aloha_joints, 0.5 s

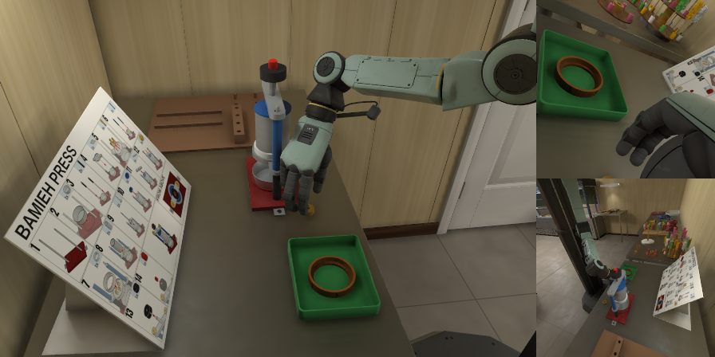R joints 33 14 64 37 -86 -103, 503 -136 830, 0 0 -100, 42 91 0, 60, tips 20 16 149, 31 96 150, 8 96 150, -13 48 80. Torso joints 833. Camera 484 564 1408, 12 -79 -61, -99 -14 -1
[0.582, 0.252, 1.119, 0.641, -1.499, -1.804, 0.52, 0.020, 0.016, 0.149, 0.031, 0.096, 0.150, 0.008, 0.096, 0.150, -0.013, 0.048, 0.080, 0.833]

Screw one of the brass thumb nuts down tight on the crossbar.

[0.584, 0.257, 1.097, 0.642, -1.485, -1.815, 0.53, 0.020, 0.016, 0.149, 0.031, 0.096, 0.150, 0.008, 0.095, 0.150, -0.013, 0.048, 0.080, 0.833]
